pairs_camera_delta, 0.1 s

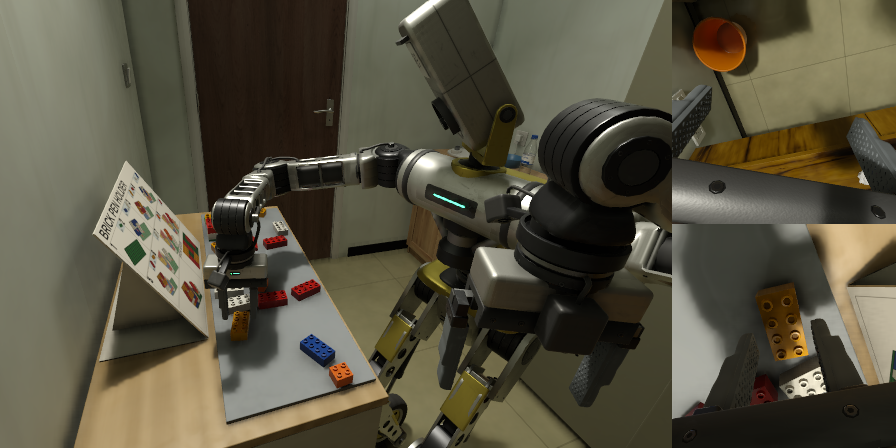R -192 174 710, -6 90 44, -99 0 -15, 43. L 161 141 322, -6 90 44, 99 10 -6, 110. Base. Camera 1331, 6 -90 -43

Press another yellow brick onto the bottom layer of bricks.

R: position x=-1 y=+8 z=+4 rotation rx=-0.1 ry=+0.0 rz=+0.0 | L: position x=+0 y=+0 z=+0
